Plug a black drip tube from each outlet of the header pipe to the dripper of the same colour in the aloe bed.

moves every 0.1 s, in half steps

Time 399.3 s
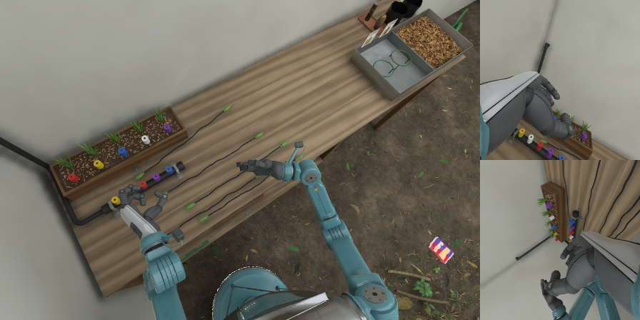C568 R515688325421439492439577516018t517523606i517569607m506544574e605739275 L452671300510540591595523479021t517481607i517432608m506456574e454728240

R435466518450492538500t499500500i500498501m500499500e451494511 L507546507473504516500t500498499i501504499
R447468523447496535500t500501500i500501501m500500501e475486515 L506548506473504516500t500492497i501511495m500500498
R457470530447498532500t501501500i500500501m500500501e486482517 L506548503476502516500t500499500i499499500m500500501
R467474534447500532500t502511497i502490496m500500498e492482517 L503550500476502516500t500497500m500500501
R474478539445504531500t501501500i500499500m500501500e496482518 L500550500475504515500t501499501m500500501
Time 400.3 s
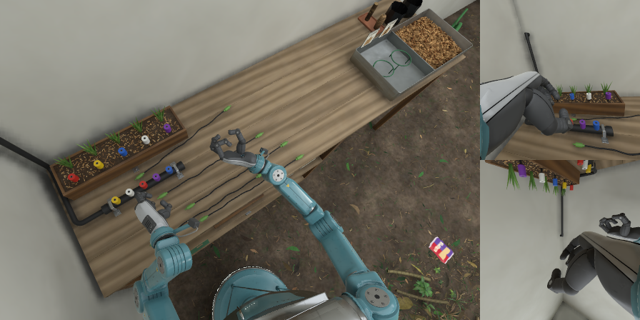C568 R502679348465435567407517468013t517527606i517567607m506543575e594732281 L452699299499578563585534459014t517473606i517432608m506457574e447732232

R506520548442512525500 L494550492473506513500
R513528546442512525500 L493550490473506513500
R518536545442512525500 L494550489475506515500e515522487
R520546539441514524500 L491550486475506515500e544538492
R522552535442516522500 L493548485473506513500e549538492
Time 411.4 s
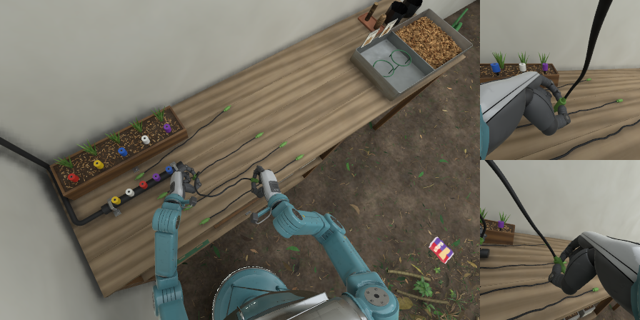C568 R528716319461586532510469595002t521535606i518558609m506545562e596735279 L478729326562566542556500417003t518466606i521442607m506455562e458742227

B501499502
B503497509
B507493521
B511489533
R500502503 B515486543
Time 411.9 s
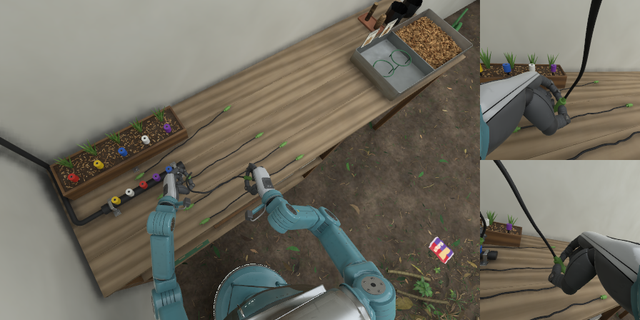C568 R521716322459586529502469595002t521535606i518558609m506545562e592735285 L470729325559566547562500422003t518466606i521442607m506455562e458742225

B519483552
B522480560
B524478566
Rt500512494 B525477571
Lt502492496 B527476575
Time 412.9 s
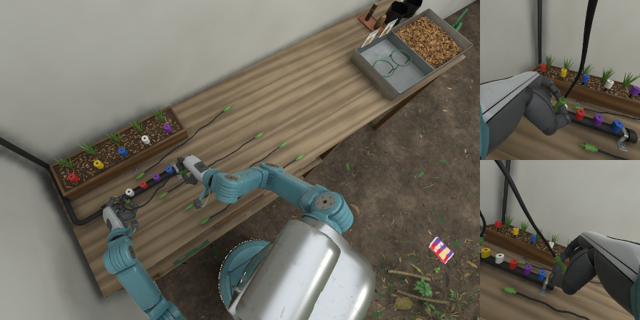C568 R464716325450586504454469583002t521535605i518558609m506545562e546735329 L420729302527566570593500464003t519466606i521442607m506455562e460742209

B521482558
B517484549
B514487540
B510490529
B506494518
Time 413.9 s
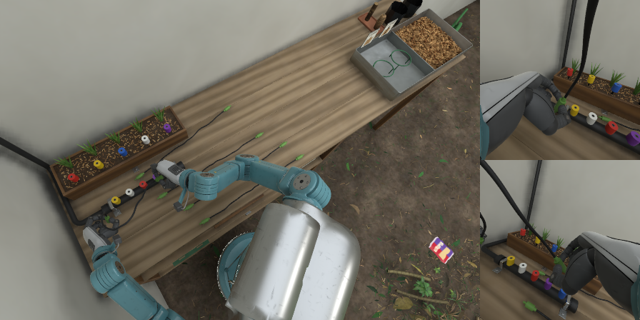C568 R448716320450586496441469574002t519535605i518558609m506545562e524735338 L407729289515566574598500480003t519466606i521442607m506455562e462742204

hold
R480498512494506509500 L499500507504500499500
R457498525488512516500 L493500516511500497500e499500496
R436498538481518523500e499498501 L492500523517500497500e494498492
R421496544476520530500t500513493i503486492e496492507 L491500527520500497500e500500497
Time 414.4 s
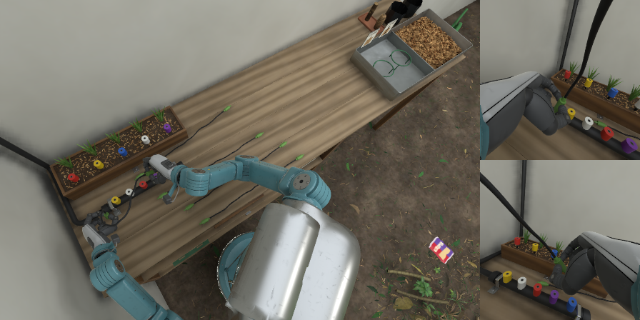C568 R437716325439579492452471583002t519535605i518558609m506545562e524735337 L406729293516559579598500480003t519466606i521442607m506455562e462742204

R416494547475522534500t500516491i503484490e490488507 L491500533521500495500t502492497i500511492e501500501
R414496545474524536500t501518489i504482488e486484503 L489502534525500494500e500500500
R417498539474524536500t502520488i505480486e480478506 L488504533525500494500e504502504
R419500535475524534500t503522486i505478484e473472505 L488506533525498494500i502510493e504502504
R411502531476524533500t503524484i505476482e462474485 L491510533524498495500e500500503
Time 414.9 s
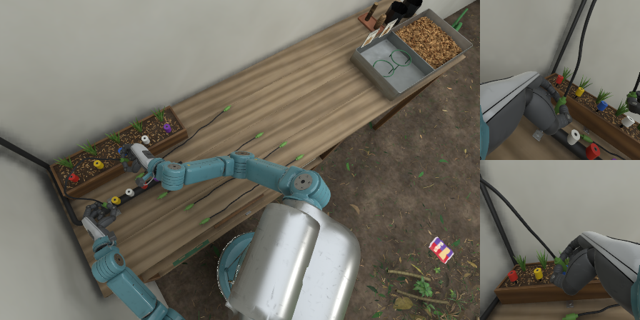C568 R414714336417555492479482596001t518535605i518558608m506545562e519730339 L403729303518539590598500480003t521467607i519443606m506455562e462742205

R404504527476522533500i506476482e450478460 L491516530521500495500e501500504
R406508517476522533500e447480443 L492520523515500496500e503502506
R412512510478522531500e445474439 L496520518510500498500e500500503
R431514502482518524500e454468453 L500520514e499500499
R450514499486512517500e464466474 L502522513e499498499
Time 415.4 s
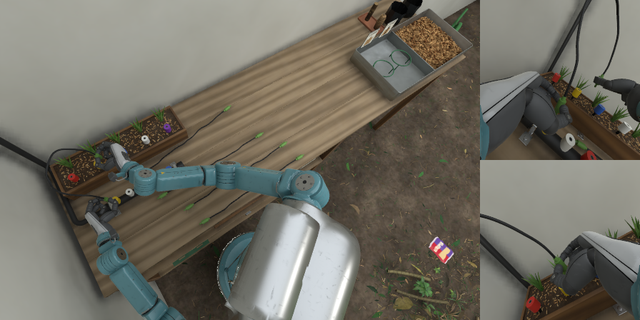C568 R391717339405532500499498600001t518536605i518558608m506545562e506723326 L402734308519530594598500480003t521467607i519443606m506455562e462742205

R463520501493506510500e476468488 L503522511e499500501
R469526500t503522485i505477483e479468493 L503522511
R475530500t502519489i504480487m500500499e483472495 L502522510
R482530499t502515492i504484490m500501498e487478493 L503518508
R492520500t501511495i502487493e493490496 L503510506
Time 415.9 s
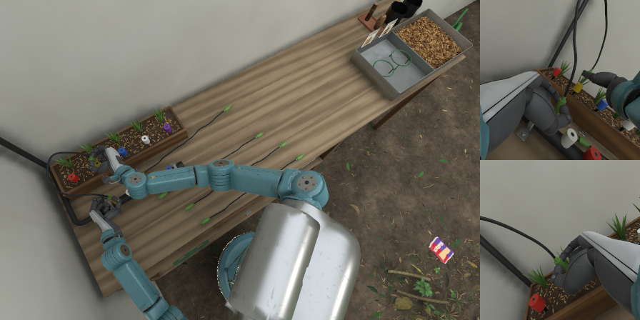C568 R384724339404529501501500600001t518536605i518558609m506546561e501715324 L402739311519530594598500480003t521467607i519443606m506455562e462742206

Rm500501500 Lt499491495i502509495
Rt501511494m500499501
R500500500
hold
hold
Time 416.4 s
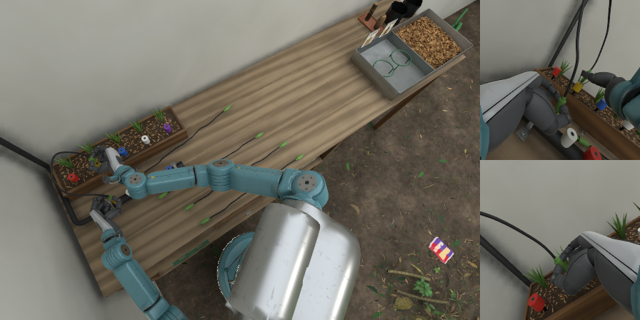C568 R384724339404529501501500600001t518535605i518558609m506545562e501715323 L402739311519530594598500480003t521467606i519443606m506455562e462742207

hold
hold
hold
R500498500
hold
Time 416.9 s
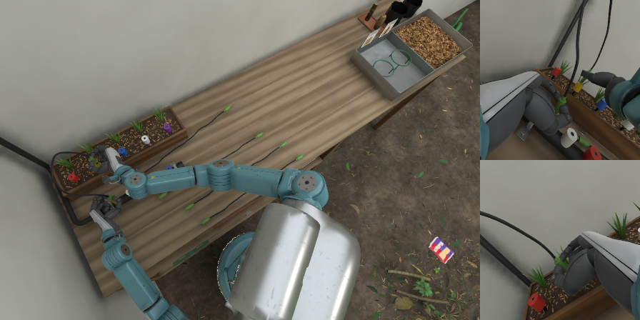C568 R384724339404529501501500600001t518535605i518558609m506545562e501715323 L402739311519530594598500480003t521467606i519443606m506455562e462742207

hold
hold
R499504501497500506500 L497502500497500506500t498491495
R500506500496500510500 L497502500496500513500
R500506500496500507500e501502504 L497502500493500516500
Re500498506 L499504501492500514500
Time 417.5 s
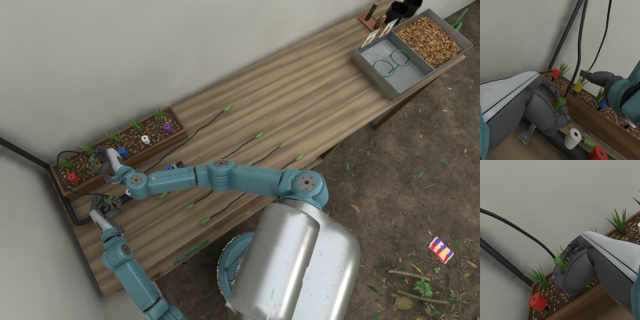C568 R384724339403525500501502600001t518535605i518558609m506545562e501716324 L402739311516535592598508480003t519467606i519443607m506455562e462742206

R501506501 L499510501496500510500
R501514499e500498500 L500516500
R500518500e499494501 L500520500
R500516500501500501500e496496501 L500518500
R499520501506500500500e496498499 L500520500501500504500
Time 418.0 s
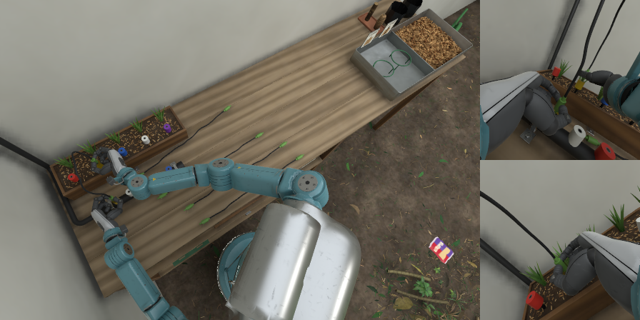C568 R384727339403524500501502600001t518535605i518558609m506545562e501715324 L402742311515536592597511480003t519467606i519442607m506455562e462742206

R497518500511500500500e496498496 L501524499500500508500t500488494i502512493
R499516501t501514493i503485490m500500501 L501526499499500507500t499486493i502514491
R497516503t501517491i504483488 Lt499484491i503517489
R497514503t501519489i504481486 Lt499482490i504518487
Rt501521487i504479485 Lt500480488i505520485
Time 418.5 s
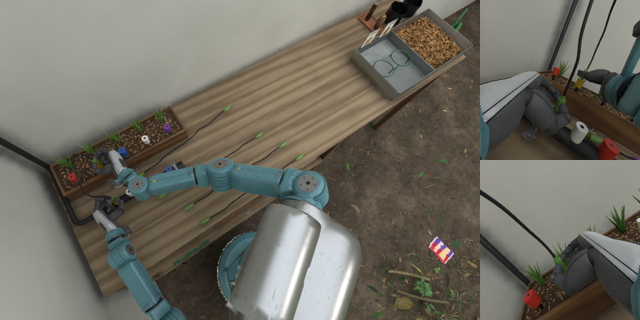C568 R384728339403524501501497600001t519535605i518558608m506545563e501715324 L402744311513536593597516480002t520466605i519442607m506455562e463742205

Rt502523485i505477483 Lt500479487i505521484
Rt502524484 Lt500479488i505521484
Rt502524485
R500510503501500499500
R499514504504500499500 L499518501
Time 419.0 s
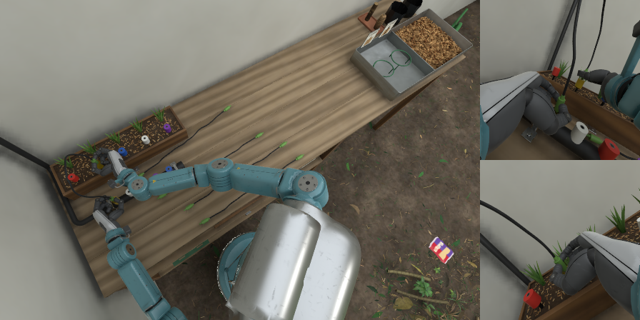C568 R384729339403524501500496600001t519536605i519558608m506545563e501715324 L402744311513535593597516480002t521465605i519442607m506455562e463742205

R499520504507502498500 L499522501499500501500
R497524506508502500500e496496493 L500526500
R497526506507500501500e496496496 L500530500499500501500
R497530509506500500500 L501534501499500501500
R497532509506502497500i505476482 L501536501
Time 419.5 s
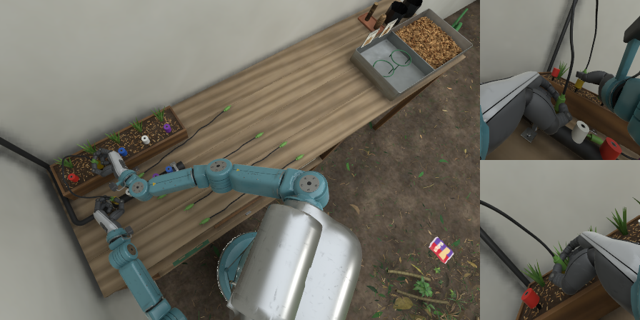C568 R384729339402522503501489599001t521536605i519558608m506545563e500713322 L402745311511534593596520481001t522464604i518442607m506455562e463742205

R497534509504502499500 L501540501496500499500t499480487i505521485
R499534507504500499500 L500542503496500499500
R499534507
hold
hold
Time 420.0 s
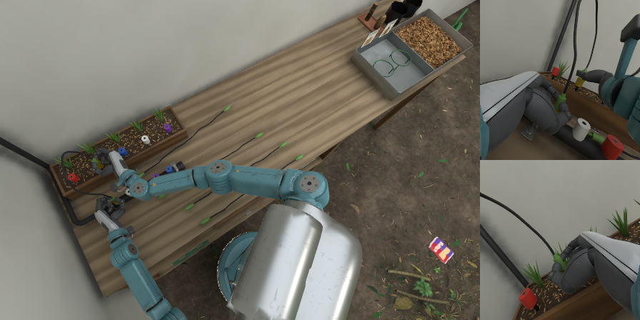C568 R384730340402522504501486599000t523536605i519558608m506545563e499713321 L402746311511535593596521481001t523464604i518442607m506455562e463742205

hold
R499532504499502499500
hold
R499528504 L500528500
R499514504 L499518499500502497500
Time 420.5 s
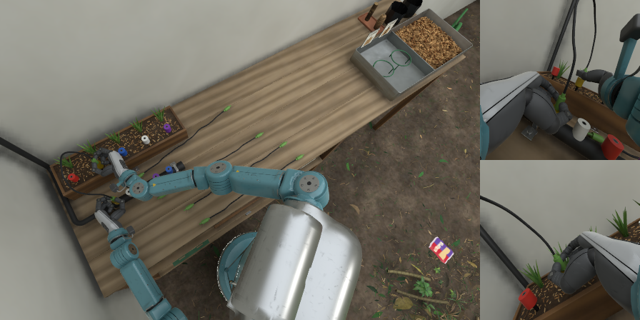C568 R384730340403522504501486599000t523536605i519558608m506545563e499714321 L402746311511535593596521481001t523464604i518442607m506455562e463742205

R499504504t499516491i504482489 L499506499503502497500
R497502503t500505498i501494498 L499500499506502497500
R497502503t501500500i501500500 L499498499
R499500501t500499500i500501500 L499498499
R500498500499500501500t500498500i500501499
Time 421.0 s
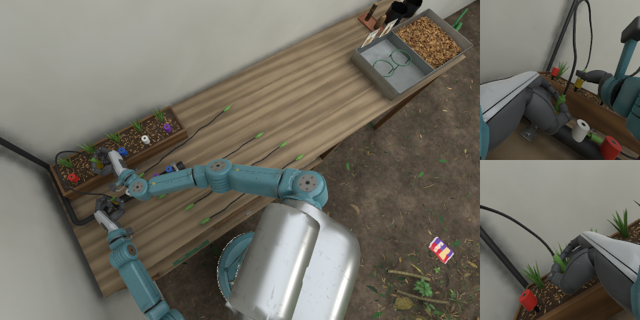C568 R384729340403523504501486599003t523534605i518560609m506545563e500714322 L402746311513532594596521480001t522464604i518442607m506455562e462742204

R501492501492500503500t500498501i500502499e503494511
R503484500485500507500t499494500i500506499m500499502
R503478497482500505500t496493501i499507499m500499506
R503480497483498503500t494499501i500496500m500499511
R501488499490498504500t496500501i500495500
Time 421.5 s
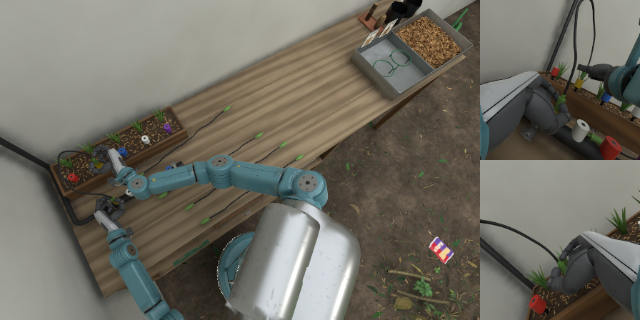C568 R384725340402519501501499600009t519529606i518563608m506543571e501713326 L402746311513532594596521480001t522464605i518442607m506455562e462742204

R500498500496500504500t497500500i500495500e500496506
Rt499499500i500495500e499494501
Ri501495500
Ri501495500
Ri501495500
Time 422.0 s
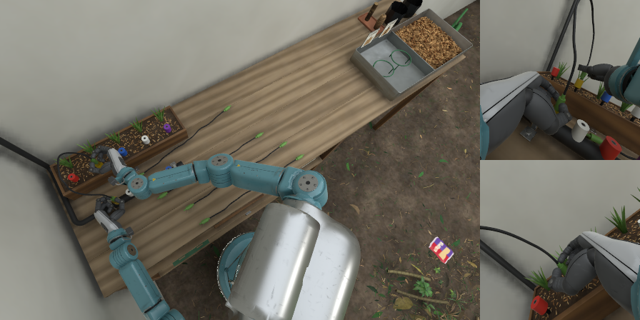C568 R384724340402518501501500600006t517528607i519556608m506544574e501713327 L402746311512532594596521480001t522464605i518442607m506455562e462742204

Ri500495500
Rt501505498i501495497
Rt502516493i503488491m500500497
Rt503524487i504482484
Rt503523487i505481485m500500497
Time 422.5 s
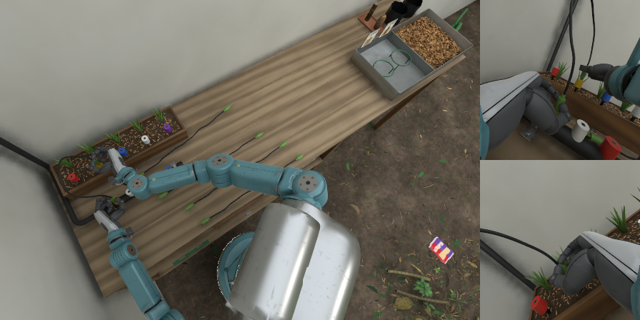C568 R384724340402518501501500600000t518535604i519551606m506544571e501713327 L402746311512532594596521480001t522464605i518442607m506455562e462742204

Rt502519490i504482487m500500497
R500504500t503520489i505480486m500500497
R500510503t503523486i505478482m500500497
R499518504t504524485i506477481m500500497 Lt500479487i505521486
R500526506t504524484i506477480m500500497
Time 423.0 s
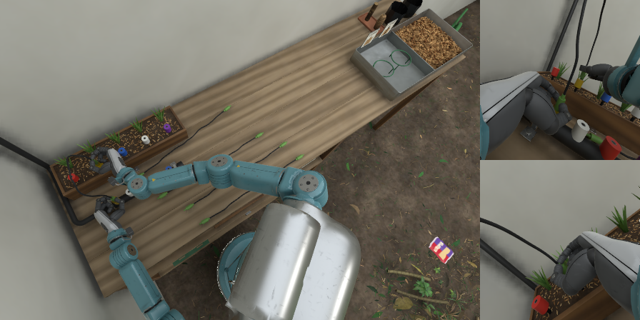C568 R384725340401517501501500600000t518536605i519551608m507544567e501713326 L402746311512532594596521480001t522464605i518442607m506455562e462742204

R500530508499500499500m500500497
R502534507
R502538507497502497500t503525483i506477479m500500497
R503542506
R504546507
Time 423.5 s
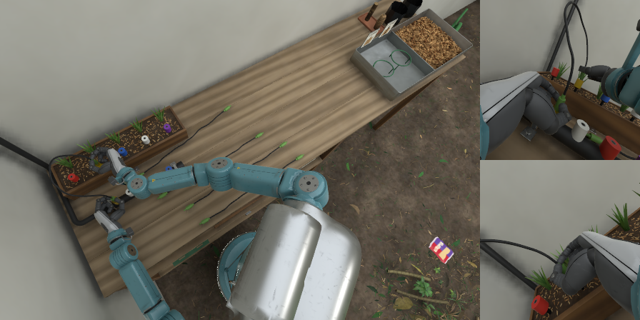C568 R383725340401516500500501600000t519536605i519551608m507544563e500713324 L402745311512532594596521480001t521464605i518442607m506455562e462742204

R504548507
hold
hold
R507540507
R509534506
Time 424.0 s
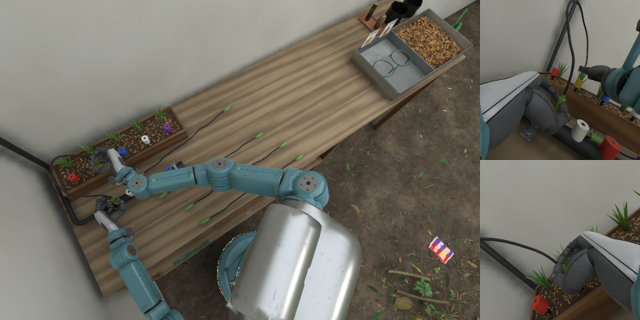C568 R383725340401516500500501600000t519536605i519551608m507544563e500714323 L402745311512532594596521480001t521464605i518442607m506455562e462742204

R509532506497502497500
R509532506
R507536504
R507540504
R507544504
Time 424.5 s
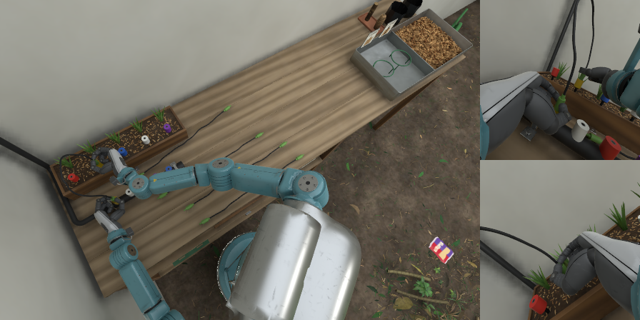C568 R384726340401516500500501600000t519536605i519551608m507544563e501715324 L402745311512532594596521480001t521464605i518442607m506455562e462742204

R504540504
hold
hold
R503520503
R503504503t502524484m500501500e503496514
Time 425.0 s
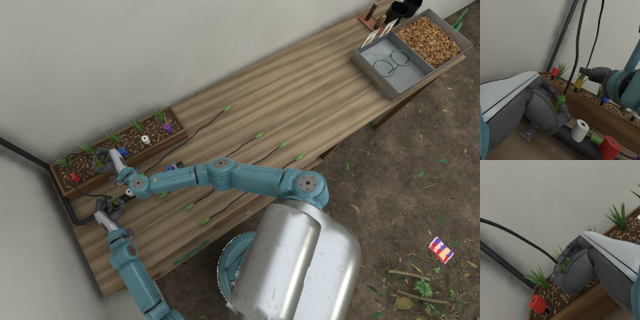C568 R384726340401517500501502600000t519536605i519551608m507544563e501715325 L402745311513532594596521480001t521464605i518442607m506455562e462742204

R503500503t501518489i504484486m500500502e500492514
R501500504t500505499i501500496m500499506 Lt501479486
R501498501t499494502i499513499m500499510
Rt499491503i498515500
R501498504t499490503i498514501m500501506
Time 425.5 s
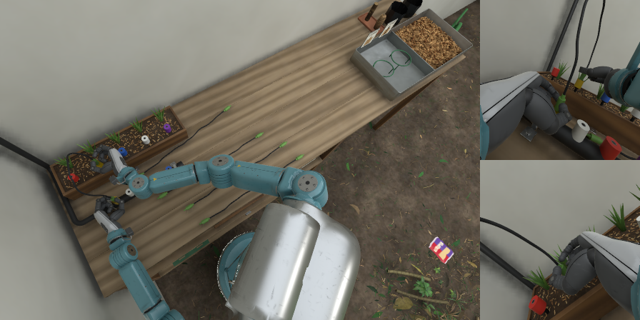C568 R385726340402517501501502600008t518530608i518563608m507543572e501714326 L402745311513532594596521480001t522464605i518442607m506455562e462742204

R500498503t499494500i498506501
R499500499t500499499i500501500
R499504496503500500500t500501498i500498500
R499504496e496494499
R499504496e496490501
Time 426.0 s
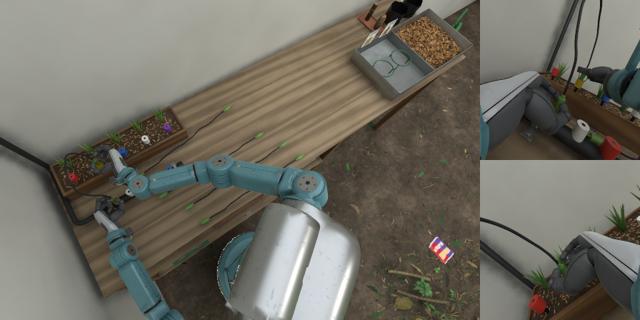C568 R384726340402517501501501600012t517528606i517566608m507544574e501714326 L402745311513532594596521480001t522464605i518442607m506455562e462742203

R499500499501500499500
hold
hold
R520494497t500498500i500502500 L499500499t501484490i504516490
R542486494e536536538 Lt500494497i501506497
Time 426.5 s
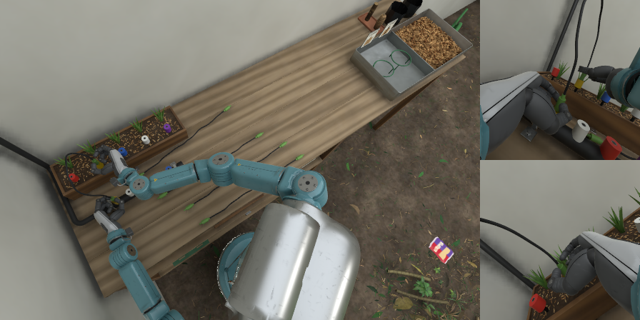C568 R387725339402518501501500600013t517527606i517566608m507544574e502713328 L402745311513532594596521480001t522464605i518442607m506455562e462742203

R557482496 L500500497t500501500i500500501
R559482493 L498498493i500499500
R562488491503498497500 L497494477t500502500i500499500
R568494485506496491500 L495486459t500502499i500499499
R580498480508494483500e553532537 L496480449t499506500i500495499m500501502
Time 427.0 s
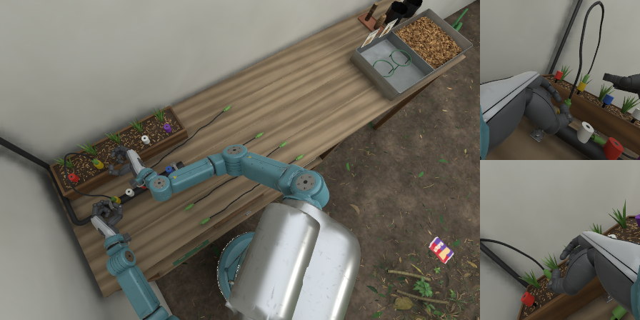C568 R404721337403522500499498600014t517526606i517567608m507544574e514722340 L401743305512532594596521480005t522467605i518440608m506455562e462742199

R592500477511492477500 L504474453497500500500t497507500i499493499m500501506
R599504476511490474500 L522456471489502506500t496505501i499494500
R599508473511490474500e553508540 L544436492479504510500m500500506
R599514470511492474500e549504536 L558426512470506510500t498501501m500500506
R596522470511492474500e546504530 L565426522466506512500m500500505
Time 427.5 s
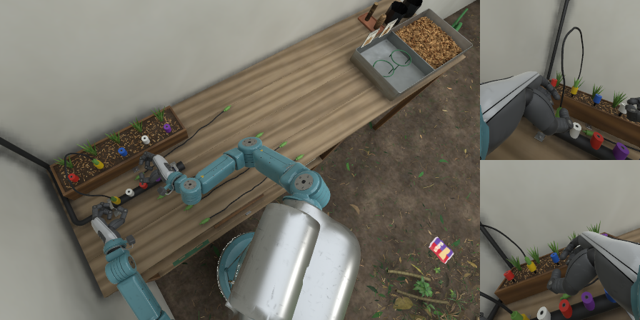C568 R431724330410544496490489599014t517526606i517567608m507544574e528727350 L411729302512548587594523474014t518474606i517433608m506456571e463743196

R584532470510492476500e541508521 L567430526468504513500t499500500m500501504
R572542472508492480500e537512514 L561438526472504512500t499500500
R553538477507494484500 L547454520478504509500m500500501
R535530484505496489500 L534468514483502506500
R517516491 L518482507492502503500
